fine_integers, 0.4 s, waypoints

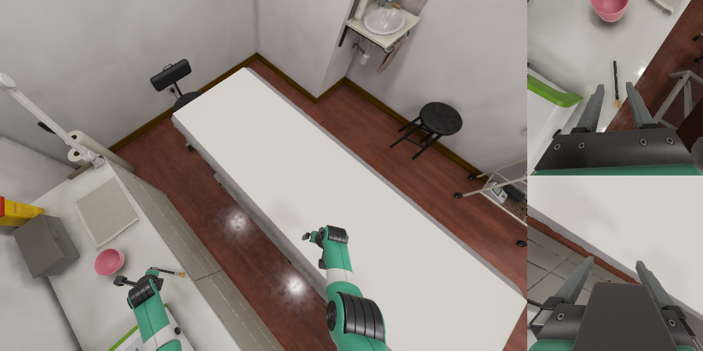R 359 -170 139, 0 0 -100, 0 -100 0, 80. L 43 396 151, -4 41 -91, 99 14 2, 40. Base. Camera 253 17 1001, 35 11 -93, 31 -95 0
35859,-16963,13857,31416,2,1,8000,4275,39647,15058,-18331,-21284,-4175,4035,0,0,0

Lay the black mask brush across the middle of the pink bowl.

35783,-16963,8703,31422,2,91,8000,4304,39668,10035,-18324,-21292,-4178,4035,-24,10,2
